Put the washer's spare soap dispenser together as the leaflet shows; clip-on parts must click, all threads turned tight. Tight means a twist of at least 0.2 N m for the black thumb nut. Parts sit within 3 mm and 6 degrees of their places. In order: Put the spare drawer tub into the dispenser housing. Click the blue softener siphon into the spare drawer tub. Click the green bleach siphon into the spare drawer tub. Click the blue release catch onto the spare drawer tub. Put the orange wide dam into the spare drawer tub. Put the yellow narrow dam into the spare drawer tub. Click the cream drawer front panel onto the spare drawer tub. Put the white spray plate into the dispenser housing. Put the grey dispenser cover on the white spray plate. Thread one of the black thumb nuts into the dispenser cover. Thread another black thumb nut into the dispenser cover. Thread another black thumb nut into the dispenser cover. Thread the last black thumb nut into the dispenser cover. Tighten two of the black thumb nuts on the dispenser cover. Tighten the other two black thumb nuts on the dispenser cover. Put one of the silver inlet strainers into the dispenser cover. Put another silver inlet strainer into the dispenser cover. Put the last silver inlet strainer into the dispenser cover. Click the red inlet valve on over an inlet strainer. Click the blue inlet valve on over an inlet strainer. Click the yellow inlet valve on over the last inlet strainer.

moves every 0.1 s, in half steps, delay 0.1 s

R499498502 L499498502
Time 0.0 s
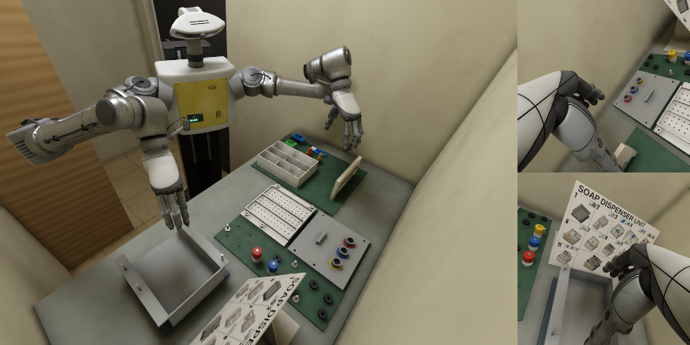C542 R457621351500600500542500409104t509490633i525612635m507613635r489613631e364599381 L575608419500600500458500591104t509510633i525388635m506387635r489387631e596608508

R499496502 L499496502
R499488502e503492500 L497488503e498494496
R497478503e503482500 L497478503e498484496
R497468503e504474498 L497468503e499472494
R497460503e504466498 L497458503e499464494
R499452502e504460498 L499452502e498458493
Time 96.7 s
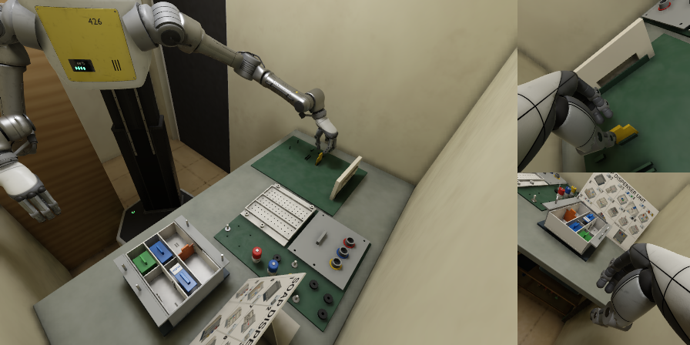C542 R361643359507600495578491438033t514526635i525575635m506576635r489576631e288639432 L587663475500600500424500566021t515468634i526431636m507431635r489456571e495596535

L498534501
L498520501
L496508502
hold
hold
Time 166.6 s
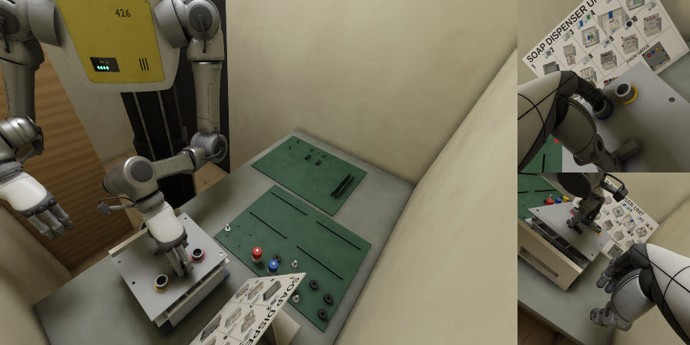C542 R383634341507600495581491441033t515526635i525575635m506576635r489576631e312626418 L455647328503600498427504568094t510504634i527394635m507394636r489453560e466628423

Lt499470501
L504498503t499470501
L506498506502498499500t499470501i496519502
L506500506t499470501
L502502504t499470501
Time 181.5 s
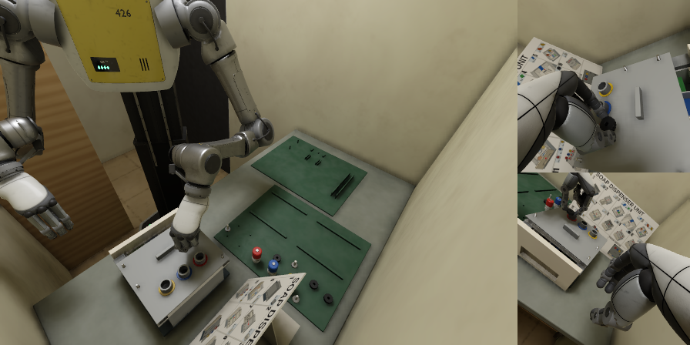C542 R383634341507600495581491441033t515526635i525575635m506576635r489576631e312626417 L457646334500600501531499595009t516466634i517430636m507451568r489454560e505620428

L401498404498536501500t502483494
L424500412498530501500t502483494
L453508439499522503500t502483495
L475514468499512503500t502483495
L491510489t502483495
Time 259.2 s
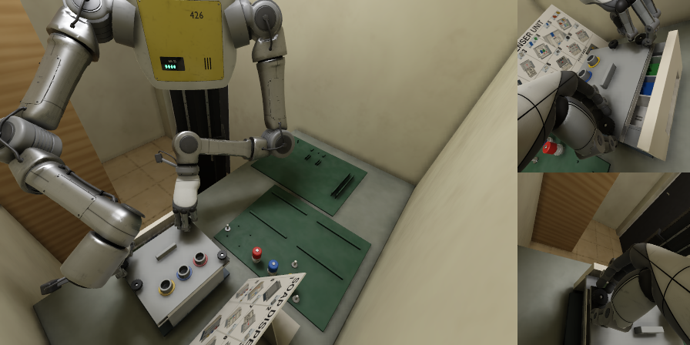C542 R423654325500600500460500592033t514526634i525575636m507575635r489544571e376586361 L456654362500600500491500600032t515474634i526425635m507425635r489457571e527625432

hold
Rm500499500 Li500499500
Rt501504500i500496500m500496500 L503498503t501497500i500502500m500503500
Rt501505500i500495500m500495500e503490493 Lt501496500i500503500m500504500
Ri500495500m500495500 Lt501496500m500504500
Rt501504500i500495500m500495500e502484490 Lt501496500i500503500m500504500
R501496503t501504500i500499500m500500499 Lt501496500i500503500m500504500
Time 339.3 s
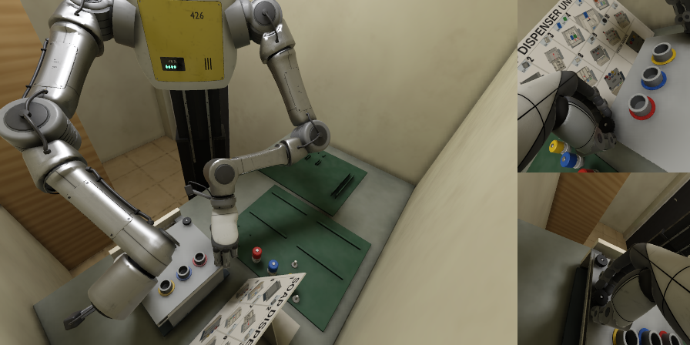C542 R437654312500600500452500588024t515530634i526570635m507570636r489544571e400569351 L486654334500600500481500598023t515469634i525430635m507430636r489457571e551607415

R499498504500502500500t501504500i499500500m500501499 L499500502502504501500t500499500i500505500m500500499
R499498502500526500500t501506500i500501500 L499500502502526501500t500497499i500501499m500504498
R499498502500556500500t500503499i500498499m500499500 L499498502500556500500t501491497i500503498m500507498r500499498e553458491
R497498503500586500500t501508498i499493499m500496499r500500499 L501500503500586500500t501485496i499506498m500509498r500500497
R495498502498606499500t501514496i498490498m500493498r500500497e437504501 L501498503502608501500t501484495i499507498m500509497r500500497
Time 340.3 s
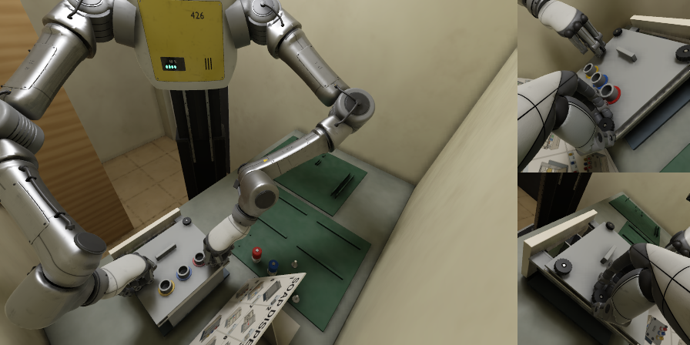C542 R436654312499600500567501574017t516535634i527568636m506568635r489544566e370572355 L487654334501600500587499548018t516467634i525433634m507433635r489457565e569565396

R497496503499570497500t501516495m500493497r500501497 L504498500500566500500t501484495r500499497e457454446
R497498503499576497500t501516495r500501497 L500498500500574500500t501484495r500499497e459534479
R497498503498582499500t501516495e426494529 L499498502502584501500t501485495i499507498e449566487
R497498503498586499500t500516495r500501498 L500498500504588501500t501485495r500499499
R497498503499588497500t500516495e439516540 L498498499503590499500t501485496r500499499
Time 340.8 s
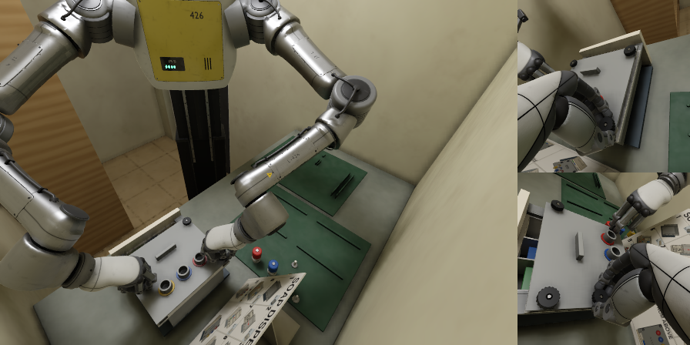C542 R436654312498600500599502514017t516535634i526568636m506568635r489545562e351571362 L487654334500600499598500483018t516466633i525432635m507432635r489455561e558567388

R498498506497592497500t500516495r499502499e452554556 L497498501501592498500t501485496
R500498506496594499500t500516495i498489497 L497498501501596498500t501485496
R502498505496596499500t500516495 L497498501501598498500t501485495
R502498505496604499500t500516495 L497498501501604498500t501485495i499507498e381498458
R502496505496612500500t500516495 L497498501501612496500t501485495e381486464
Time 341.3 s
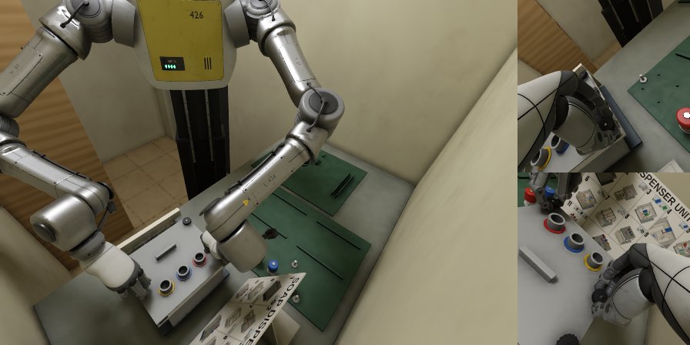C542 R436654312499600502575502434017t516535634i526568636m506568635r488547560e345592379 L487654334499600499551500414018t516466634i526432635m507432635r489454560e534568377

R501496503496608500500t500516495 L497498501500608496500t501485495
R501496503496592500500t500516495 L497498501499592497500t501485496e426492481
R501496503497562503500t500516495 L499498502501562498500t501485496
R501496503497530503500t499516495m500494498 L499498502501530498500t501485496i498508498
Rt499516495 L499498502499508497500t501486496
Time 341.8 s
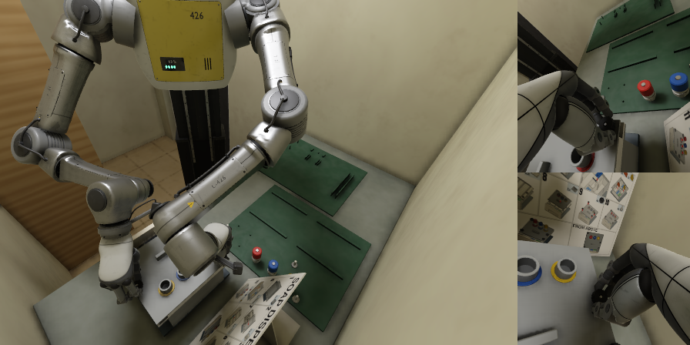C542 R436654313500600501508501400017t516534634i526568636m506568635r488547560e359609388 L486654333499600500477500403018t516466634i526432635m507432635r489454560e520565373

Rt499516495 Lt501486496
Rt499516495 Lt501486495
Rt499508498i499494499m500497499 Lt500493498i499504499m500505499
Rt500499500i500499500m500499500 Lt500499500i501500500m500500501
R499496502500484500500i500501500m500501500 L499498502500486500500t500501500i500499500m500499500
R499498502500458500500 L499500502500458500500
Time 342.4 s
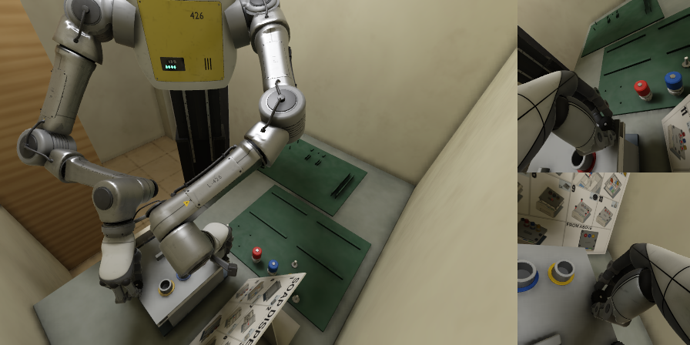C542 R436654313500600500508500400020t516533635i526569636m507568635r488547560e359608387 L486654333500600500476500403020t516467634i526430636m507431636r489454560e520565373

R499498502500430500500t500500499i500501500m500501500 L501500503498430499500t500501500i499499500m500499500
R500498500502404501500t500499500i500501500m500502500 L503500503498406499500m500499500e555506513
R502498501502392501500t499495500i500505499m500505500 L503500503499394502500t499505500i500496500m500494500r500500501
R501498503503390499500t499494500i499507499m500507500r500498505 L505500504499390502500t499505500i500495500m500493500r500502505e596504529
R499498502503394499500m500504500r500499505 L505500504499396502500t499505500m500493500r500501506
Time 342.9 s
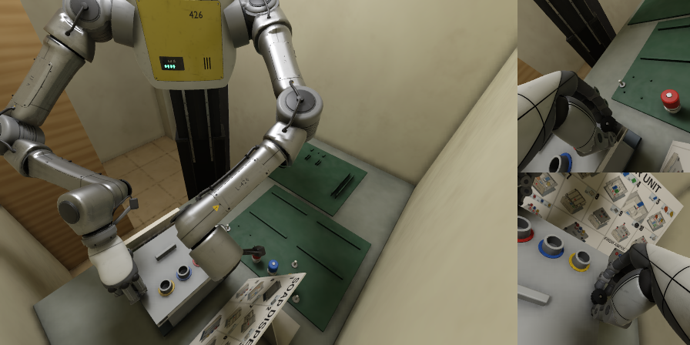C542 R436654312498600500574501433027t515529634i526572635m506573635r488547561e344587375 L486654334501600500550499413028t515470634i526425636m507427635r489454561e538566378

R496498499501404496500r500499506e516394422 L501498503499404504500t500502500i499500499r500501506
R494498498503412497500r501499505 L496498499499408504500r500501506e583496539
R496498499503410499500r501498505 L491498494497406503500
R499498497503402499500 L489498489496400500500i495498500m500501501r500501503e568470533
R501496498503406497500i500498500r500499502 L491502494497404501500i497499500m500502501e551450518
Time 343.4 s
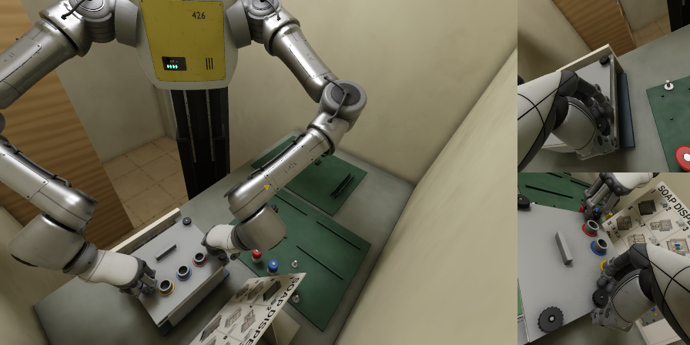C542 R436654312498600498599502514034t515526634i525578635m506575635r489544570e354571360 L488654334502600500598499482034t515474634i527425635m507422635r489456570e560562387

R503496503504420500500 L497500503497420503500m499499501e540466518
R502496505502430501500 L498500510499432504500i500500501e539526539
R502496505501432503500i501499500 L497500512499434502500e539582565
R505496504501424503500 L498500510497424501500m500499501
R505496504501414503500 L499502508496414500500i501500500m500500501
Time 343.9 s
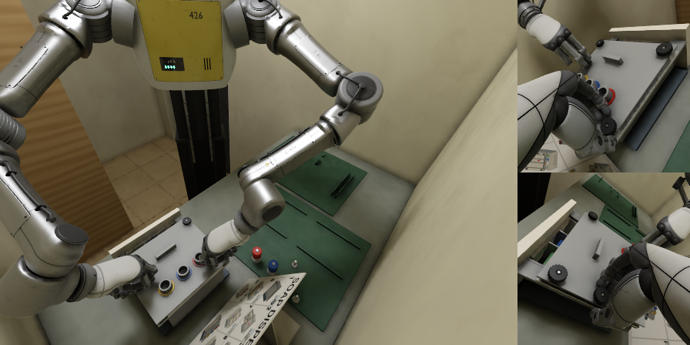C542 R435654312500600500567500575033t515526634i526575635m506575635r489543571e374571354 L486654334501600502587498550033t515474634i525425636m506424635r489457571e570571400

R503496503499404502500 L499502504496404499500
R501498503499394502500 L499502502496394499500
R501498503501400503500 L499500502496400499500
R502496505501416503500e582492498 L499500504496416499500e434578521
R500496504499444502500 L497500503497444497500
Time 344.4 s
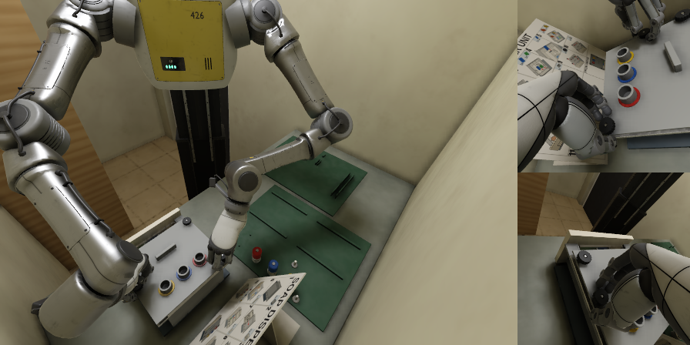C542 R436654312501600500486500599033t515526634i526575635m506575635r489543571e398570351 L487654334499600501518499598033t515474634i526425636m506424636r489457571e560601415

R499498502499474502500 Lm500500499
L497500501499494497500
R500498504
R500498504499500502500 Lt500501500i500501500
R500496506t501503500i499497500m500496500 Lt500497500i500504500m500503500
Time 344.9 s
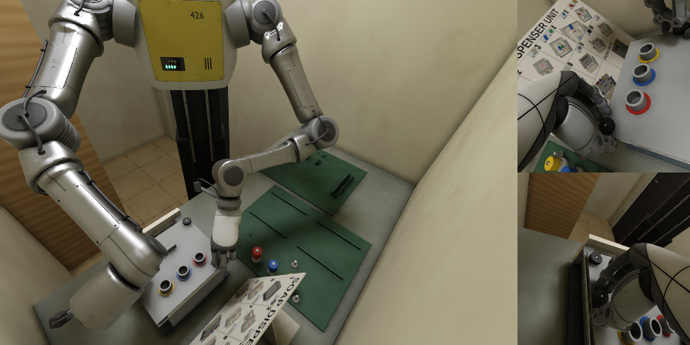C542 R437654312500600500469500595033t515526634i526575635m506575635r489543571e400569351 L487654334500600500500500600033t515474634i526425635m506425635r489457571e557603415

Rt501504500i499495500m500495500 L499498504501500498500t501496500i500505500m500504500
R498498506t501504500m500495500 Li500505500m500504500
R498498506t501504500i500496500m500495500 Lt501497500i500505500m500504500
Ri500495500m500495500 Lt500497500i500505500m500504500
R499498504t500503500i500498500m501500500 Lt500497500i499506499m500504500
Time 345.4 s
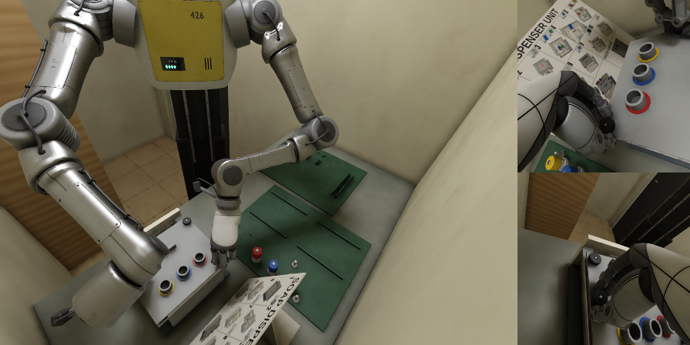C542 R437654312499600500469500595022t515531634i525570635m506569636r489543571e399569351 L486654334501600500500500600022t515469634i526431636m506430635r489457571e557603415

Rt499500500m500499499 Lt501497500i499501499m500502500
Rt501516495i499492497m500491496r500500498 Lt500492498i499506498m500504498
R499498504498518499500t503530488i498484494m499483493r500500497 L500500504500518500500t502477492i498513496m500511495r500499497
R497498503498546499500t505538482i497479492m499480490r500500497 L501500503500546500500t504464484i497521493m499517492r500500497
R497498503500576500500t504537482m499482491r500500497 L501500503502576501500t504463482i496522491m499518491r500500497
R495498502500600500500t504538482m499482491r500500497e433506501 L501500503502600501500t504462482i496522491m499519491r500500497e564396457
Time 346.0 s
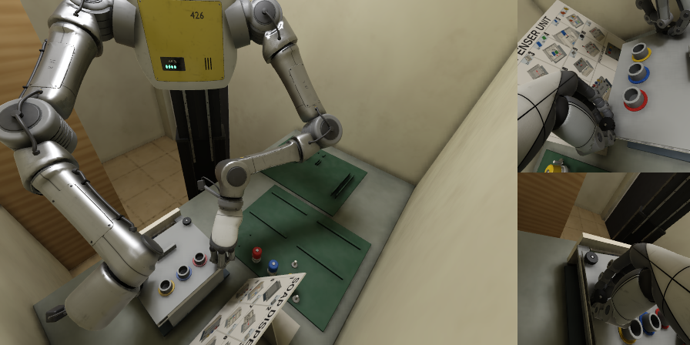C542 R437654312499600499490501600016t516534633i526568635m507565634r489543568e394570351 L487654334501600500522500598016t516466633i527434635m506433634r489457568e564596413

R493498502498604499500t504538482m499483492r500500497 L501500503502604501500t504462482r500500497
R492496503499596497500t504538482i497479492r500501497 L501500503502596501500t504462482r500500497
R492496503500588496500t504538482r500501497e405508518 L499500502502586501500t504462482i494520492m501517492r500499497
R494498504500578496500t504538482i496480492r500501497 L503500499502576501500t504462481i494517493m502518491r500499497
R494498504499570497500t505538481 L505500498502568501500t504462481r500499497e456398420
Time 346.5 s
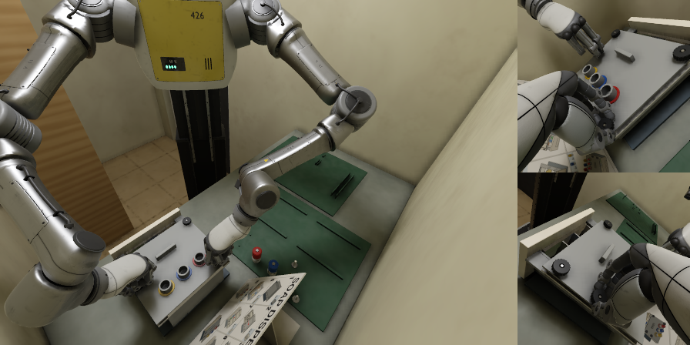C542 R437654312499600499570501572016t516534634i527567635m507565634r489544563e369571355 L487654335501600500589499546014t516465634i526437635m505434634r489456563e569563394

R493496506501566498500t505538481r500501498 L503500497501564498500t504462481r500499498e459472456
R495498507501570498500t505538482 L501500498501568498500t504463482i495520492e463542485
R496498505498580499500t504537482i496479492r500502499 L503500499502580501500t504463482r500498499
R495498507498590499500t504537482 L501500498502590501500t504462482m498519491
R495500507499592497500t504537482e439526547 L498500499503594499500t504463482
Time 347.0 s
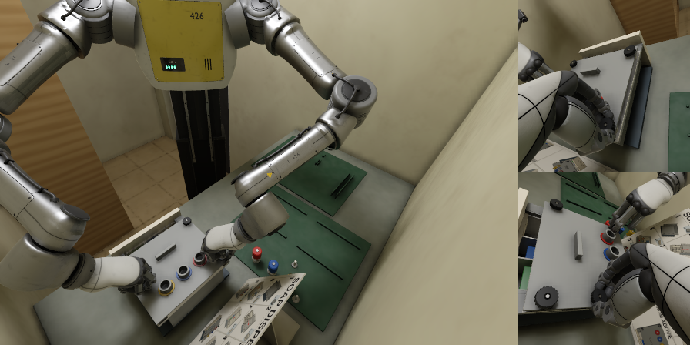C542 R436654312498600500599502512016t516535633i525569635m507565635r489546560e350571362 L487654334500600500598500482016t516465633i525434636m508433635r489454561e558566387

R499498508499590497500t504537482e456578569 L498500499501592498500t504463482i497522491
R499496508499588497500t504537482e474600576 L498500499501588498500t504463482
R502496507497576497500t504537482 L498500499501578498500t503463482
R502498507496566499500t504537482i497478491 L497500501499566497500t503463482
R502496505498560499500t504537482 L497498501499560497500t503463483
